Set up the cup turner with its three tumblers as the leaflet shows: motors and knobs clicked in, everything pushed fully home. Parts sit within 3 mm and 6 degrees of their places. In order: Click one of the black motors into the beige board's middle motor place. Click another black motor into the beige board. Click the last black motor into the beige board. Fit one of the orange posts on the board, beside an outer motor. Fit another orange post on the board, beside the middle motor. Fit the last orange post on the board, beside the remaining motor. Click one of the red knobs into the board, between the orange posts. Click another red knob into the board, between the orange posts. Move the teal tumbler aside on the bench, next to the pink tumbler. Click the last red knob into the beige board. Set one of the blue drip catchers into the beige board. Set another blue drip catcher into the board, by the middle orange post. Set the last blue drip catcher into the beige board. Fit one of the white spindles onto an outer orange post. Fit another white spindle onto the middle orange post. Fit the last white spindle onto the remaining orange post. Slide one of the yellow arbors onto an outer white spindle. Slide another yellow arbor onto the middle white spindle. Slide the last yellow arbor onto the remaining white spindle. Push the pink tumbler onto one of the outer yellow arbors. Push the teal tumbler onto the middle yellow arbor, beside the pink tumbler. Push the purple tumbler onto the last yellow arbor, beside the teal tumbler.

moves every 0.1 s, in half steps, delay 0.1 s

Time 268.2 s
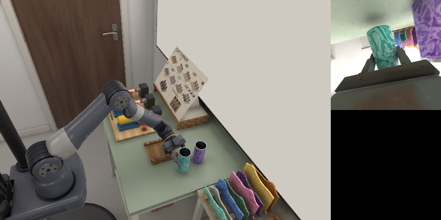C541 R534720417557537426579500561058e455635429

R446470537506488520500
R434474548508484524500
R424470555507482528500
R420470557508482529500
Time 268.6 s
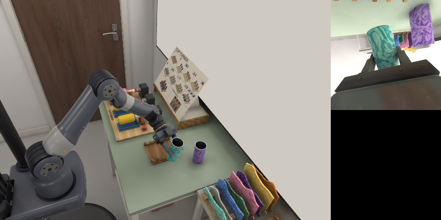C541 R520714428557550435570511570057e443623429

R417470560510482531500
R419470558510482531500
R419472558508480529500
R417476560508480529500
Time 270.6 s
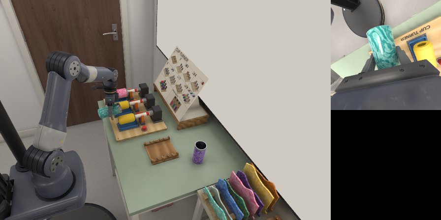C541 R428718495491598485479513597057e411612438

R414534557510482531500
R425530551510484528500
R436526542508486524500
R457528528503490517500
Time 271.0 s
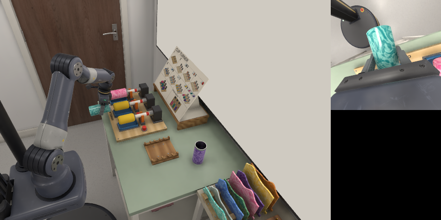C541 R412724506473596488466502594058e410619447

R475530518502494510500
R496526510
R512518505501500501500
R520508505
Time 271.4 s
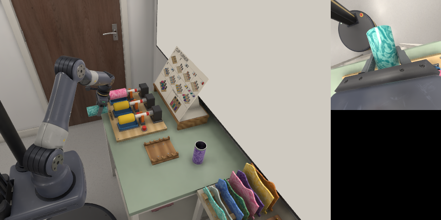C541 R410730509469594488463499593058e411624451

R521502506
R514498505
R509498503
hold
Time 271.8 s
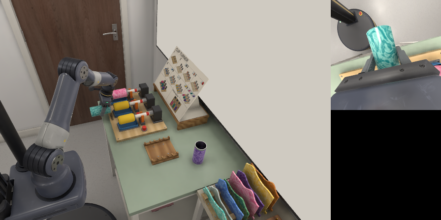C541 R413731510469594488463499593058e412625452

hold
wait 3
R506496497
R511494500
R514494499500500503500
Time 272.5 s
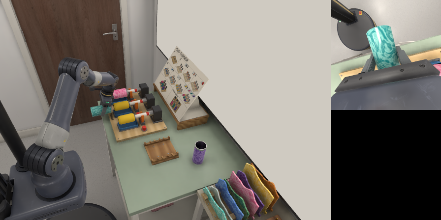C541 R414730511469594489463499593058e413626452

R516494501
R521496503
R527496509
R539498514
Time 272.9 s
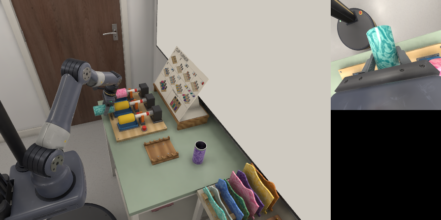C541 R419730512468594488463499593058e416627453

R549498518
R553498519
R553498519
R553498519
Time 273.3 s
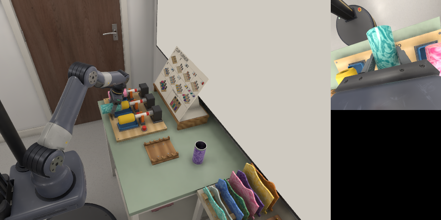C541 R430730516468594488463499593058e421633455

R553498519
R546498518
R540498515
R530498509
